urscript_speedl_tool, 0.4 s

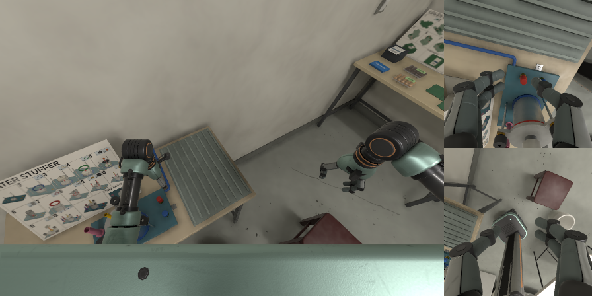R 375 562 229, 0 100 0, 87 0 -50, 56, tips 0 -37 145, 12 36 146, -12 36 146. L -259 703 290, 0 100 -1, 64 0 -77, 44, tips 0 31 146, 12 -30 146, -12 -30 146. Base. Head 0 57. Camera 1654, 0 84 54, 100 0 0

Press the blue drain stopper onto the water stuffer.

speedl(in_tool([-0.001, 0.000, 0.000, 0.00, 0.00, 0.00]), a=5) # right
rq_move(141) # right
set_thumb([0.000, 0.000, 0.000]) # right
set_index([0.000, 0.000, 0.000]) # right
set_middle([0.000, 0.000, 0.000]) # right
speedl(in_tool([0.011, -0.015, -0.015, 0.00, 0.00, 0.00]), a=5) # left
rq_move(166) # left
set_thumb([0.000, 0.000, 0.000]) # left
set_index([0.000, 0.000, 0.000]) # left
set_middle([0.000, 0.000, 0.000]) # left
set_base([0.000, 0.000, 0.000])
set_head([0.00, 0.00])
